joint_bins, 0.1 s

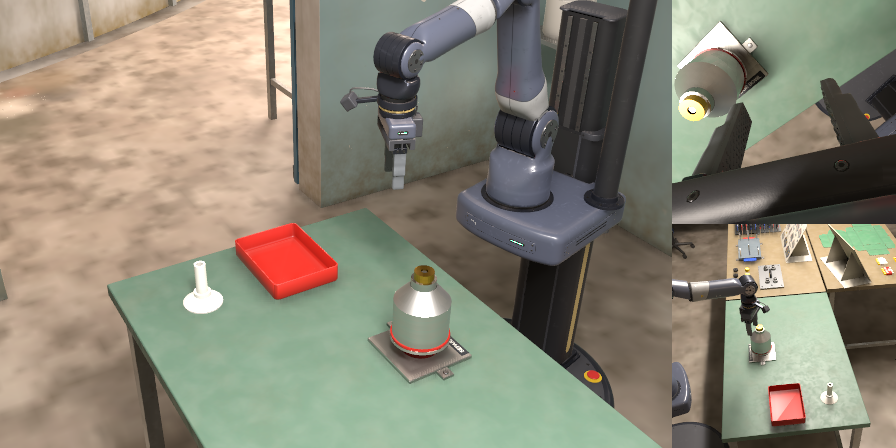R joints -2 23 74 0 83 38, 507 13 296, 0 0 -100, -59 -81 0, 60. Torso joints 471. Camera 1508 890 990, -60 -61 -52, -72 70 0

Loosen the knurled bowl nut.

119 135 122 128 127 150 139 128
